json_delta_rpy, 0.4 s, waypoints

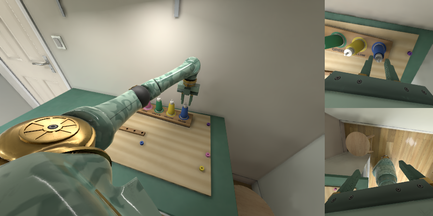R 388 -326 220, -1 0 -100, -65 -76 1, 110. L 602 371 148, 0 0 -100, 44 -90 0, 33. Base. Head 48 39. Camera 139 64 545, 52 58 -63, 74 -67 0

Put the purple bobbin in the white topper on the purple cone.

{"right": {"position": {"x": -0.1, "y": -0.1, "z": -0.1}}, "left": {"position": {"x": 18.0, "y": -34.7, "z": 34.4}, "rotation": {"roll": 1.1, "pitch": -2.1, "yaw": 0.0}}, "base": {"forward": 0.1, "left": 0.0, "turn_left": 0.0}, "head": {"pan": -0.1, "tilt": 0.0}}
